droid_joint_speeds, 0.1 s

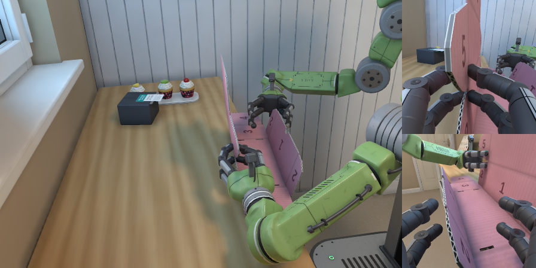R joints 32 -24 27 84 128 -127 40, 404 -112 864, 34 93 -11, 94 -34 0, 72, tips 19 -44 146, 18 44 147, -18 44 147, -18 -44 147. L joints 20 25 10 40 143 -137 39, 548 114 901, 6 -99 10, -100 -6 4, 0, tips 18 3 145, 18 -10 145, -18 -8 144, -18 5 145. Torso joints 680. Base. Camera 684 813 1326, -8 -88 -46, -99 12 -6

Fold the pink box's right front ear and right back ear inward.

[0.32, 0.03, 0.19, 0.02, 0.03, -0.56, 0.50, 0.19, 0.000, -0.054, 0.005, 0.000, 0.049, 0.002, 0.000, 0.051, 0.001, 0.000, -0.050, 0.002, 0.00, 0.02, -0.02, -0.03, -0.01, 0.00, -0.03, 1.00, 0.000, 0.000, 0.000, 0.000, 0.000, 0.000, 0.000, 0.000, 0.000, 0.000, 0.000, 0.000, 0.000, 0.000, 0.000, 0.00]
